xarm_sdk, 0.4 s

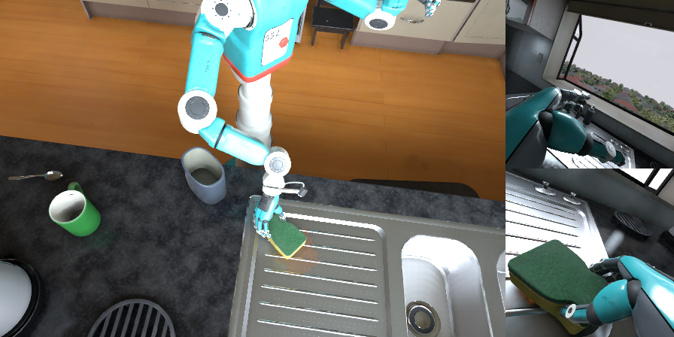R 435 -276 23, 46 8 -88, 18 -98 0, 42, tips 12 4 83, 14 55 83, 2 55 82, -9 53 81, -18 52 72. L 322 107 393, 20 -97 -10, -96 -17 -23, 63, tips 10 8 81, 14 -69 82, 3 -70 83, -8 -70 80, -19 -69 68. Camera 613 -501 797, -38 31 -87, 60 80 2
right.set_servo_cartesian([434.9, -276.0, 23.1, -180.0, -28.0, 10.4])
right.set_gripper_position(556)
right.move_thumb(12.3, 3.7, 82.6)
right.move_index(14.0, 54.9, 83.0)
right.move_middle(2.5, 55.2, 82.3)
right.move_ring(-8.8, 53.1, 80.8)
right.move_little(-18.1, 52.0, 71.7)
left.set_servo_cartesian([322.0, 106.9, 392.6, -114.3, -75.3, -145.0])
left.set_gripper_position(850)
left.move_thumb(9.9, 7.6, 81.4)
left.move_index(13.9, -69.4, 82.1)
left.move_middle(2.6, -69.7, 82.7)
left.move_ring(-8.3, -70.2, 80.2)
left.move_little(-18.6, -68.6, 67.6)

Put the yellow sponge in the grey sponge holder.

right.set_servo_cartesian([419.9, -291.6, 23.2, -180.0, -27.9, 10.4])
right.set_gripper_position(360)
right.move_thumb(10.5, 12.7, 82.5)
right.move_index(13.8, 50.3, 82.9)
right.move_middle(2.5, 54.2, 82.0)
right.move_ring(-8.7, 50.2, 80.6)
right.move_little(-18.1, 52.7, 71.7)
left.set_servo_cartesian([322.0, 106.7, 392.7, -114.3, -75.2, -144.9])
